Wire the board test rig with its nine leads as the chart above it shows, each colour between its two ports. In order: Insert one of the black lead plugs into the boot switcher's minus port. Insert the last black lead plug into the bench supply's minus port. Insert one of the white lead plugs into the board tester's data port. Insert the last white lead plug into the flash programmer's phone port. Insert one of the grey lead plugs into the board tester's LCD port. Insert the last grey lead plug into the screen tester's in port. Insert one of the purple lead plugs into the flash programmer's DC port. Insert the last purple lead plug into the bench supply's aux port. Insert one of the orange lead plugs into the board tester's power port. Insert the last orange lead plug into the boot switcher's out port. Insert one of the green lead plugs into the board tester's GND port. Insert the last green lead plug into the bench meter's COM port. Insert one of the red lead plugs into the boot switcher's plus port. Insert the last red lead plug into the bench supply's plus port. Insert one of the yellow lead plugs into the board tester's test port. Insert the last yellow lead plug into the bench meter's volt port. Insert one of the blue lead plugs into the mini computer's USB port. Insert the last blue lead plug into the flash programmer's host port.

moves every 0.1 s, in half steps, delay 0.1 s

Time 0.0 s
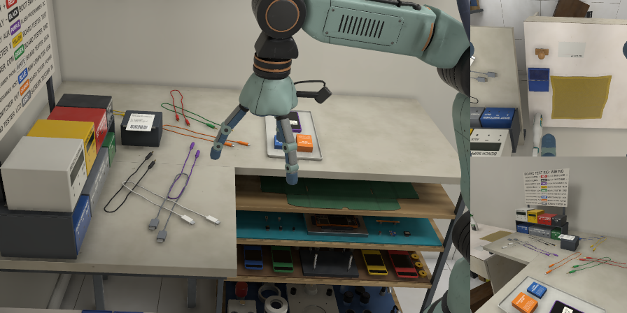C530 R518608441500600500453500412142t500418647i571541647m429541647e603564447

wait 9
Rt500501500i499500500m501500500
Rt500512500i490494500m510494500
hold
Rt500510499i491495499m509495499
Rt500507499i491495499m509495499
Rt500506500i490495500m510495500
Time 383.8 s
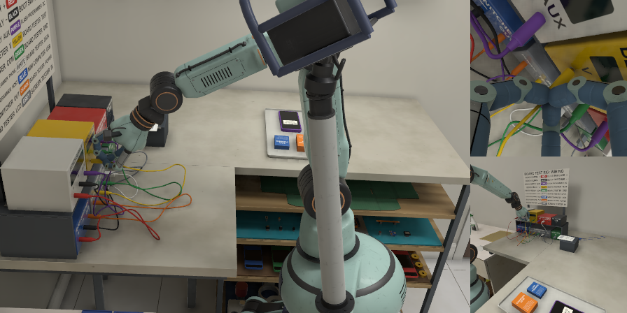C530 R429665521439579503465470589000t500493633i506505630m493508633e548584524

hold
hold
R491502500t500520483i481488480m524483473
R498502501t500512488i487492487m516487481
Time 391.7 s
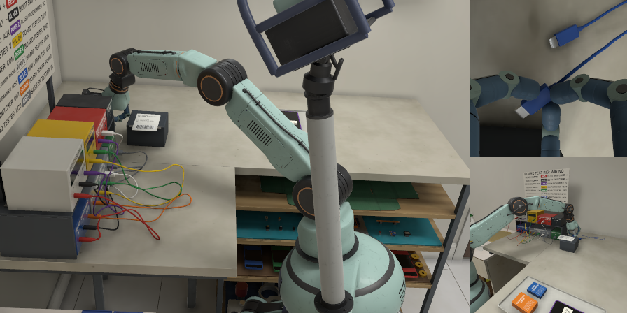C530 R410690627468591526520480596013t500482632i509505631m488509632e501624560

R506432499499508498500t500506496i500499500m503490495
R510420497499510498500t500505496i502500501m502492496
R523412493499514498500t500506496
R538416490499516498500t500504497i500500499m501496498
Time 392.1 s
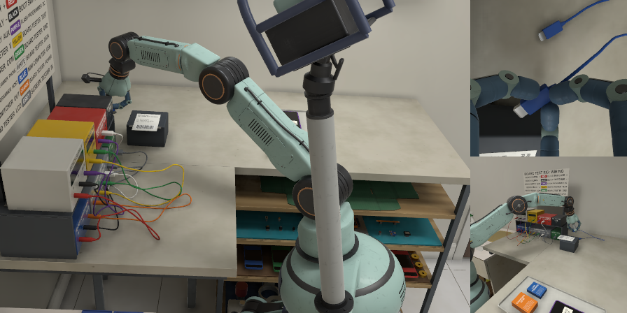C530 R413675626471592527525480595013t500482632i509505631m487509632e503621559

R555432479497518499500i498500498m503496497
R569452472497520499500t500504498i499500499m503496498
R580474464499520498500i499500499m503495497
R585496460498520496500i499499499m504495496
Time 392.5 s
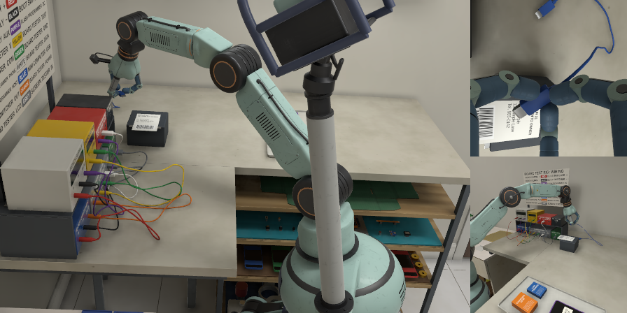C530 R426661621475592530539481590013t500483632i508505630m486509632e514605550

R583506461498522496500t500505497i498499499m505494496
R584508462499522498500t500506496i497498498m506493495
R585510460499522498500i497498498
R585516460499524498500t500507496i497498498m507492494
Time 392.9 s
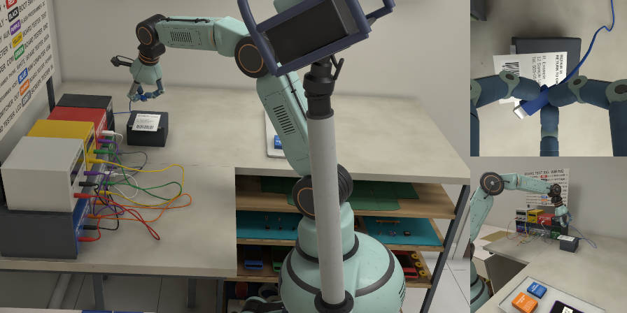C530 R445662613480592533552481583011t500483632i506504629m487509632e528593539

R581526462499524498500
R578534463499522498500m506491494
R574544465501522497500
R568554466501522497500
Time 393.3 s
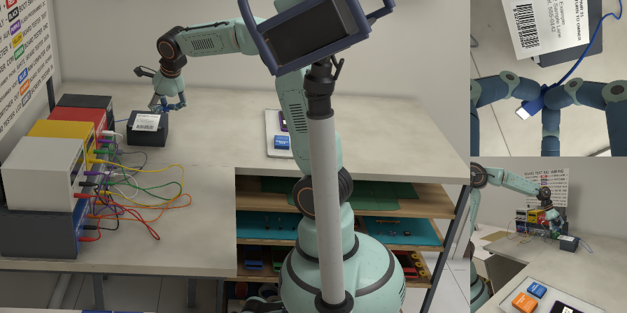C530 R463669604486592536566481573009t500483632i504502627m488510632e539587530

R561562470500520500500
R558566473500518500500
R556570474502518499500t500506496i501501501m503491496
R550572475502516499500t500504498i504502503m501494498
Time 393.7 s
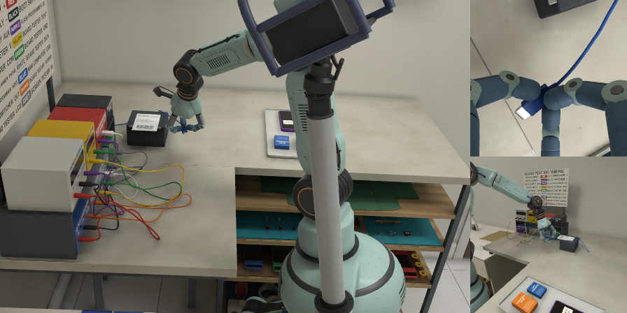C530 R477683598492592539576481562009t500483632i504502627m488510632e544585527

R535574480502514499500t500503498i505503503m500495498
R520572490502512499500
R509560496i502501501
R504542498500502500500
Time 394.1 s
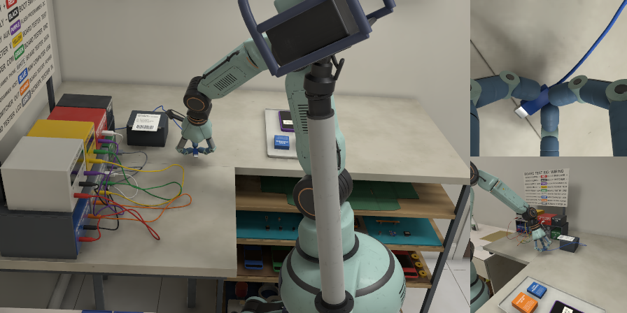C530 R483699594496591541582479554013t500483632i508505630m486509632e540587530

R500520500
hold
Ri499500500m503495498
Rt500504498i499499499m504494497
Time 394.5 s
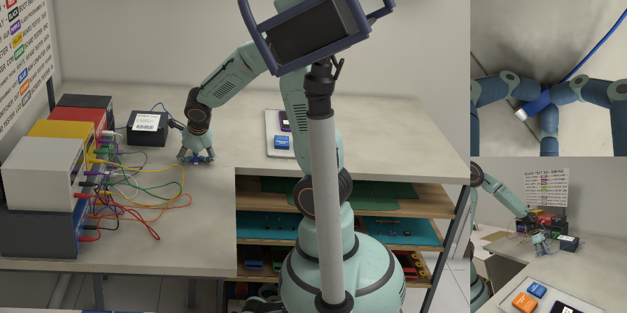C530 R483703594496591541582480553012t500483631i508504630m486509632e539587530

Rt500503498m503495498
Rt500501500i500500499m501498500
Rt500499500i502501501m499501500
Rt500496500i504502501m497502500
Rt500494500i505503501m495503500
Rt500489502i512507501m490505500
Rt500489503i511507502m489505501
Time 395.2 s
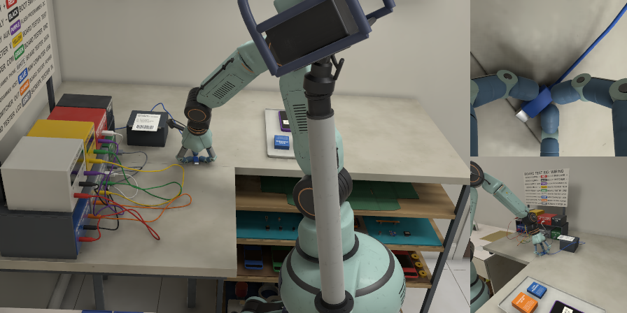C530 R483703594496591541582480554020t500479631i512507630m484511632e539587530

Rt500490503m490504501
Rt500492502m493502501
Rt500496501i502501501m499499501
Rt500499501m502498501
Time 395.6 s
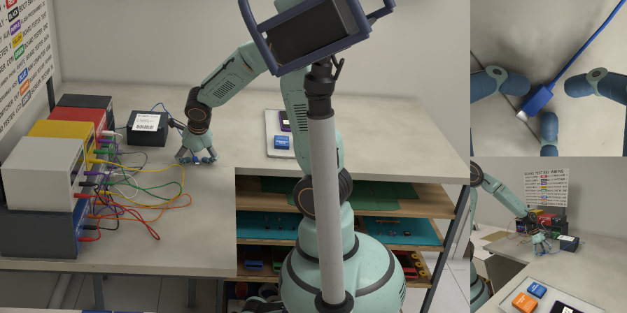C530 R484702594496591541582480554039t500472632i522513632m475515631e539587530

Rt500501501
Rt500503501
Rt500507498i492495495m507495496
Rt500512495i484491490m514491491
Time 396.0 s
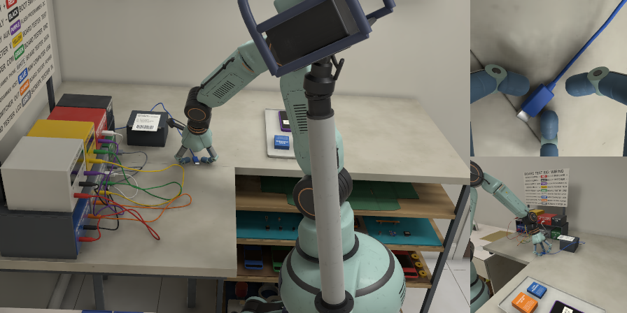C530 R483702594496591541582480554036t500474632i522513632m478514632e539587530

Rt500512495i485491490m514491491
Rt500495503i507504504m494503504
Rt500492505m489504507
Rt500490504m487505507
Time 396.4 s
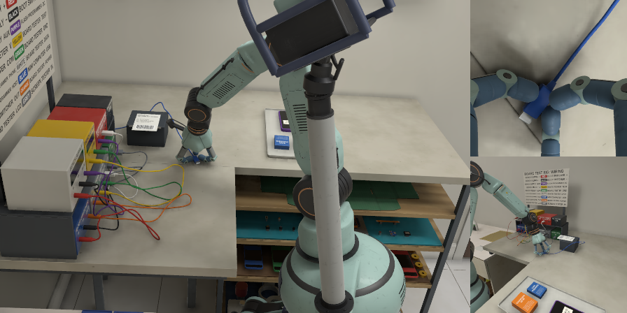C530 R484703594496591541582480554021t500479631i513508628m485510629e539587530

R500492500t500494503m495503503
R500482500m496502502
R500470500m499500500
R500466500t500502499m501500499
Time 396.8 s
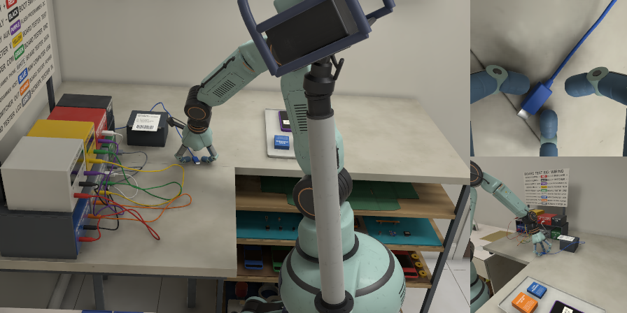C530 R483700594496591541582480554038t500472634i522513632m476514634e541586529

R500476500m501499499
hold
hold
hold
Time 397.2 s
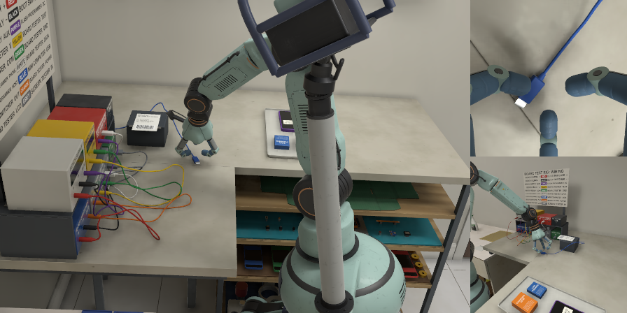C530 R484696594496591541582480554036t500474633i522513632m477513633e542586528

R500482500499496498500t500505500i496498500m504498500
R500466500497490495500
R500470500492476488500i496498500m504498500
R499484503488460481500t500503500i496498500m504498500
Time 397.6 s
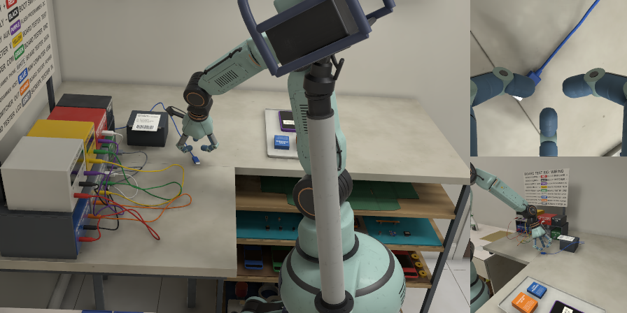C530 R484691594497593538575478562028t500478633i519511632m481511633e544585527

R497492504487452478500t500503500m504498500
R499492503487448478500t500499500i500499500m501500500
R499490503485444479500t500504497i494496496m507496496
R498490501483442479500t500502500i499499500m501499500
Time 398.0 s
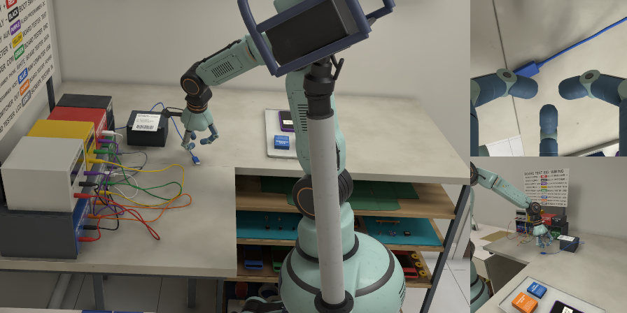C530 R483689594500596527542476587022t500480632i516509632m484509632e542586529

R499492503481440480500t500505498i494497497m506496497
R499494503480438483500t500499501i502501502m499501501
R498494505481436485500t500499501m498501501
R496494506479434486500i503502502m497502502
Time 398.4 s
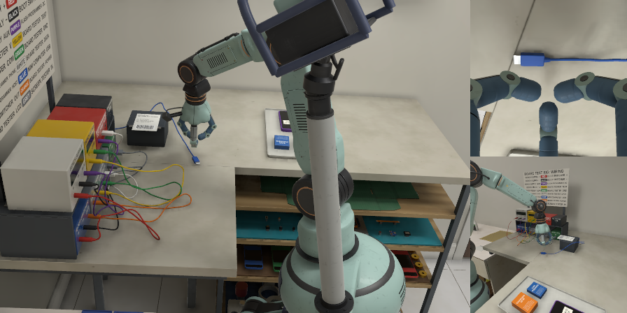C530 R483687595503599514494487599017t500482632i514508632m486508631e539588532

R496494506479434488500
R496496506478436491500
R496498506479436493500
R496500509478434496500
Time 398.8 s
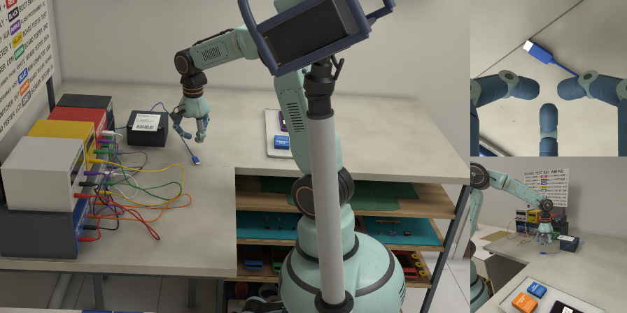C530 R483686596507600500447504585020t500482633i515509632m485509632e534590538

R496500509477432498500
R496502509476434501500
R496502509474434502500
R496504509473434504500
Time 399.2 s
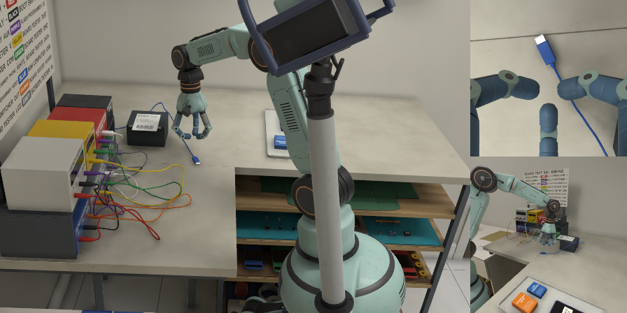C530 R482686597511598486413517546020t500482633i515509632m485509632e529594545

R496504509472434507500
R497504508474436511500
R496506506473436513500
R495506507471436514500
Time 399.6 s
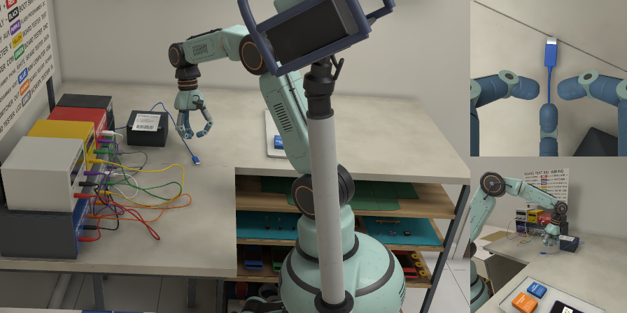C530 R481687598514595472401514495020t500482633i515509632m485509632e525600553

R494504510472438516500
R496504509471440519500
R497506508470442520500
R496506509470444521500
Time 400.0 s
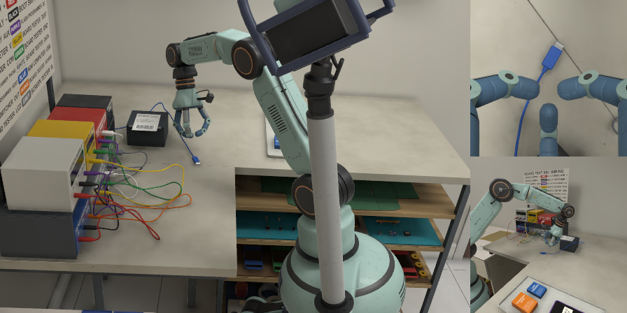C530 R480688600518589459413495451020t500482633i515509632m485509632e520606560

R496506509476452519500
R496504506481464516500
R497504504486476512500
R497502504490484507500
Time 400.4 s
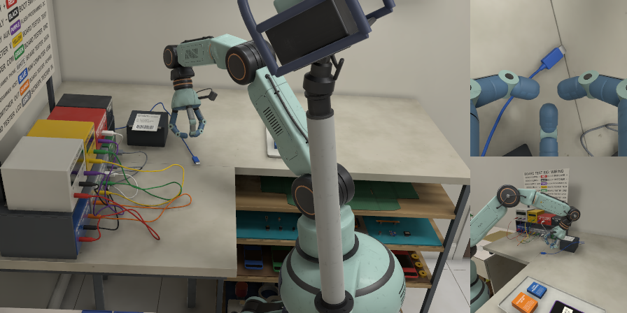C530 R479689601520585451433476430020t500482633i515509632m485509632e518612566

R499500503496492504500
R500500500
hold
hold
R507520487
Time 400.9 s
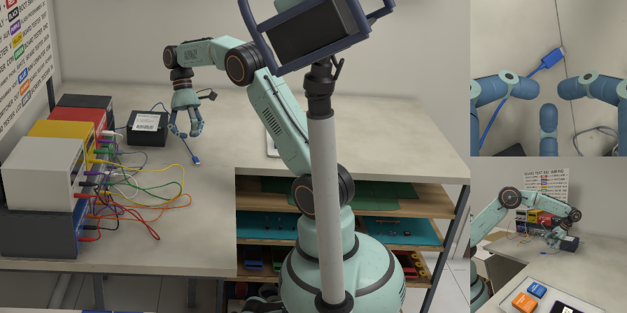C530 R479689601521584450436473428020t500482633i515509632m485509632e517613566

R514538475500502500500
R515544472500504500500
R513544478500504500500
R510538484
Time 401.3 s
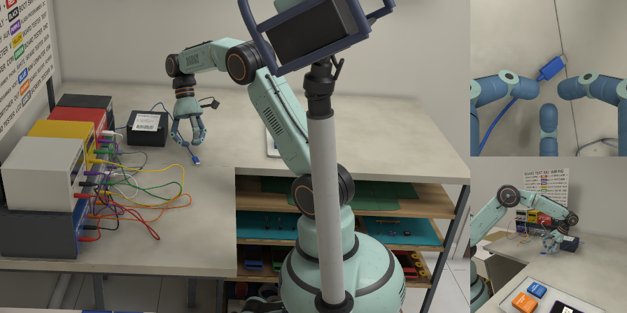C530 R482697597520584449434473430020t500482633i515509632m485509632e518611564

R504528491
R502524495
R501522497
R501516497
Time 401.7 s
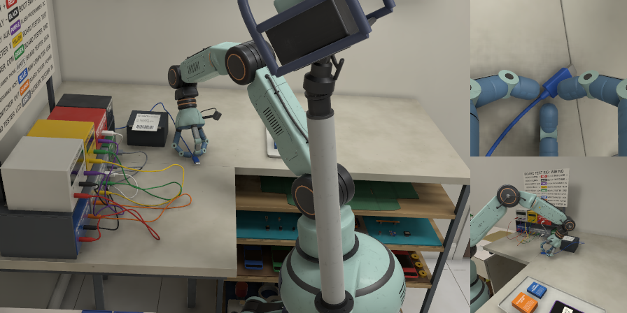C530 R483702595519584449434473430019t500483632i515509632m485509632e518611564

hold
Rt500498502
Rm498498501
Rt500504502i496498500m502496501
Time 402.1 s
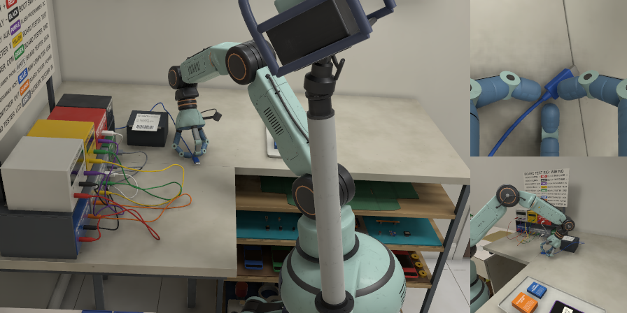C530 R483702595519585451434474430019t500483631i515509632m486510632e518611564

hold
Rt500504501i496498500m503496500
Rt500504500i496498500m503496500
Rt500504500i496498500m503496500
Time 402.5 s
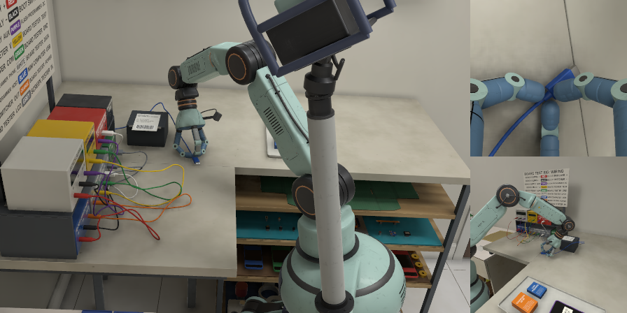C530 R483703595519585451434474430010t500488632i511507632m489508632e518611564

Ri496497500m503496500
Rt500504501i500500501m499499500
Rt500499501i499500500m500499500
Rt500502498i495498497m504497497
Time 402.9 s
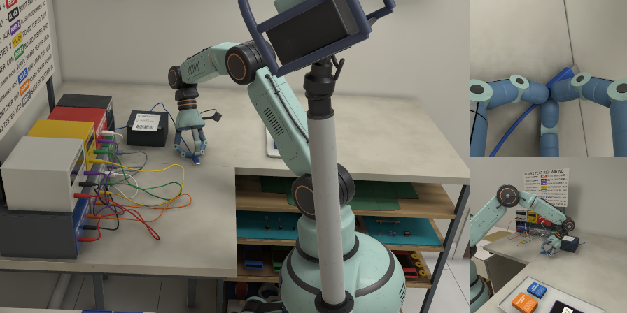C530 R483703595519584450434473430005t500491632i511506632m491507632e518611564

hold
hold
Rt500503498m504496497
Rm505496496
Rt500503498i496498498m505495496
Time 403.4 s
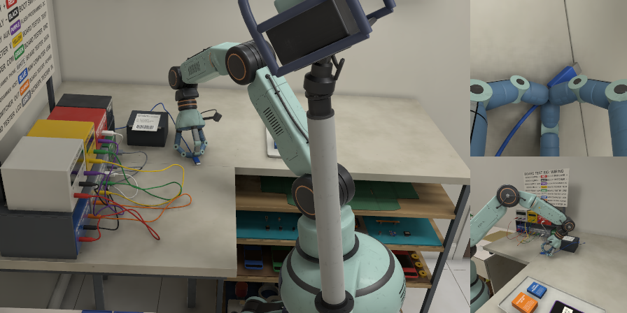C530 R483703595519584450434473430002t500492631i507504630m492506631e518611564

Rt500504498i495497498m506495496
Rt500505497i495497497m506494495
Ri495497497m507494495
Rt500506496i494496496m508494494
Ri493496496m509493493
R501506497
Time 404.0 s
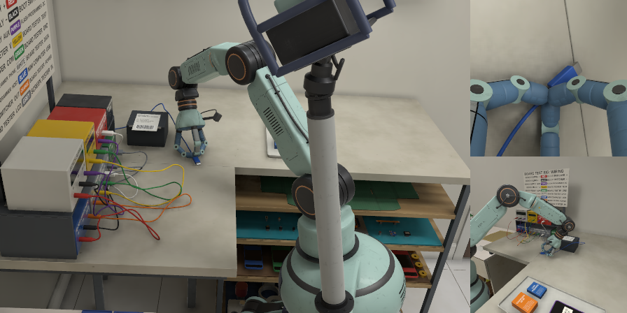C530 R483703595519584450434473430001t500492631i506504630m493506632e518611564

R501498497t500508495i492495494m510492492
R501490497
R499478498i493496495m509493492
R500468500t500506496i494497496m508494493
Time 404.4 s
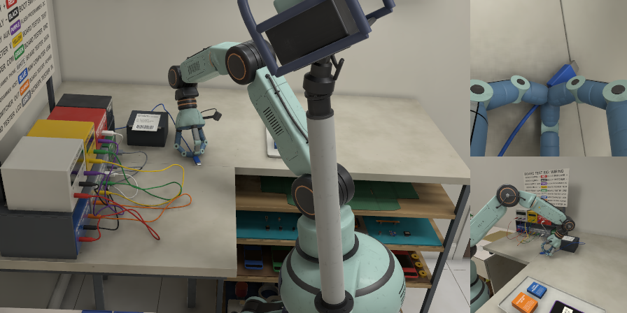C530 R483700594519584449434473430000t500492632i506503630m493506632e518610564

R500464500m508494494
R500462500
R500466500
R500480500
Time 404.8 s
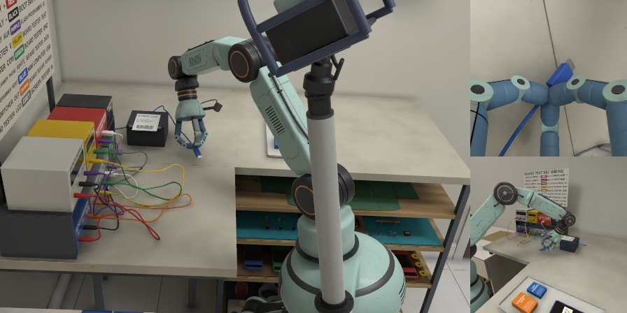C530 R483692594519584449434473430000t500492632i506503630m493506632e520608562

hold
hold
hold
hold
R500520500
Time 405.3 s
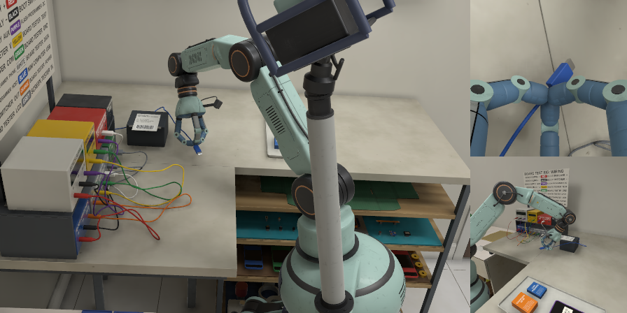C530 R483692595519584449434473430000t500492632i506503630m493506632e520608562

R500542500
R500550500
R500546500
R500528500
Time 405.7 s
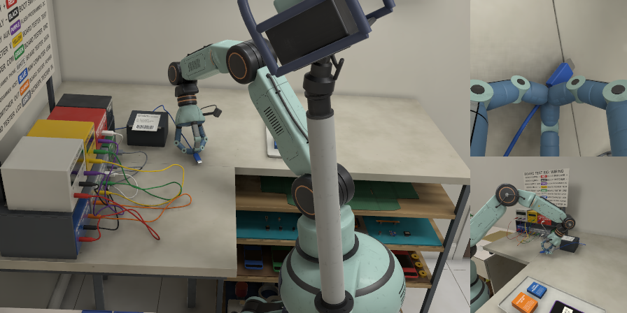C530 R483701595520584449434473430000t500492632i506503630m493506632e518611564

hold
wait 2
Rt500505497i495497496m506495494
Rt500499499i500501499m500499497
Rt500492501i507504502m493503500
